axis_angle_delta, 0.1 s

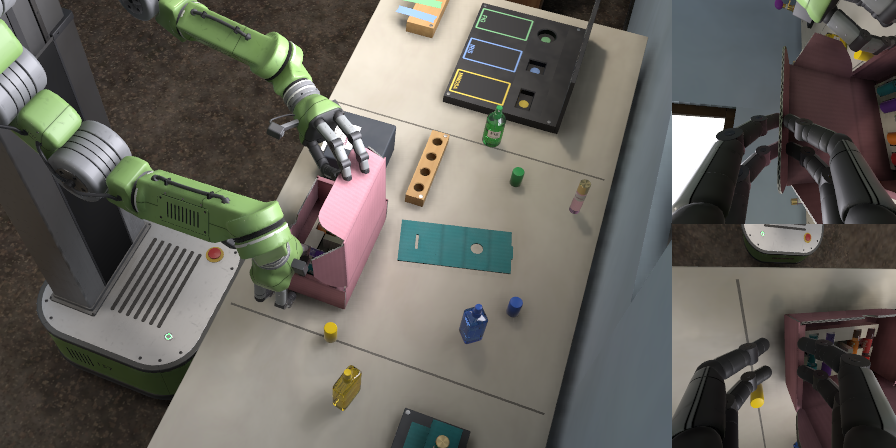R 518 -184 874, 1 25 -97, 1 97 25, 30, tips 18 -23 146, 18 23 146, -18 23 146, -18 -23 146. L 576 -27 1013, 80 -58 -18, -23 -1 -97, 0, tips 18 6 145, 18 -8 147, -18 -5 146, -18 9 146. Base. Camera 852 -795 2094, -20 51 -83, 93 37 0

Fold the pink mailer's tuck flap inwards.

right position: -0.1 0.0 -0.5; rotation: -0.94 0.28 0.21 0.5; gripper: 2.9; thumb: 0.0 0.0 0.0; index: 0.0 -0.1 0.2; middle: 0.0 -0.1 0.1; ring: 0.0 0.0 0.0
left position: 0.0 0.0 -1.2; rotation: 0.02 -1.00 0.02 10.6; gripper: 0.0; thumb: 0.0 -0.6 -0.3; index: 0.0 1.8 -0.8; middle: 0.0 1.4 -0.6; ring: 0.0 -1.7 -0.8
base: 0.0 0.0 0.0
